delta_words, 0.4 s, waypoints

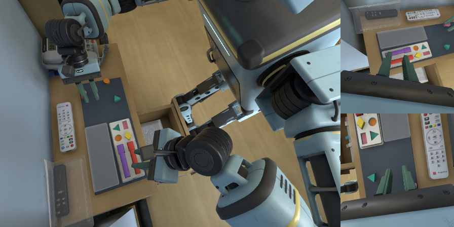R -204 535 316, 18 89 -43, -93 0 -38, 24. L -21 454 93, -64 76 6, 10 0 100, 25. Base. Camera 721, 12 88 45, 99 -14 0

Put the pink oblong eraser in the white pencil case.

R left 50 up 1 away 44 tipaway 5 cw 12 tipleft 2 L right 0 B500500500
